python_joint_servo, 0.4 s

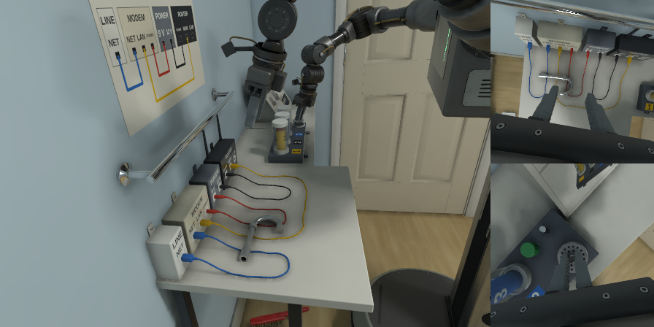R joints 86 46 -110 93 -59 -23 -22, 589 -387 72, 32 -13 -94, -38 -92 0, 10. L joints 126 43 -118 122 -72 2 -8, 516 302 312, 32 3 -95, 9 -100 0, 46. Torso joints 781. Camera 258 899 528, 39 -80 -45, -92 -39 -10
right.servo_j([1.505, 0.796, -1.927, 1.621, -1.036, -0.398, -0.392])
right.gripper.move(0.010)
left.servo_j([2.203, 0.748, -2.057, 2.138, -1.248, 0.034, -0.139])
left.gripper.move(0.046)
torso.move(0.781)

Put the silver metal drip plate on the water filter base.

right.servo_j([1.494, 0.793, -1.929, 1.622, -1.023, -0.411, -0.399])
right.gripper.move(0.000)
